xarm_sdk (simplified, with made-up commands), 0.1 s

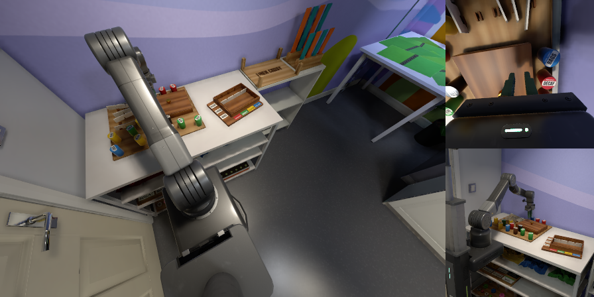R 769 14 101, 6 -2 -100, 99 -12 6, 20. Base. Camera -106 -30 720, 46 -23 -86, -44 -90 0
arm.set_servo_cartesian([768.9, 14.3, 100.8, 176.6, 0.7, 82.8])
arm.set_gripper_position(155)
base.move(0.0, 0.0, 0.0)

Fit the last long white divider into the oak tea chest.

arm.set_servo_cartesian([787.7, 66.2, 100.9, 176.0, 0.4, 80.8])
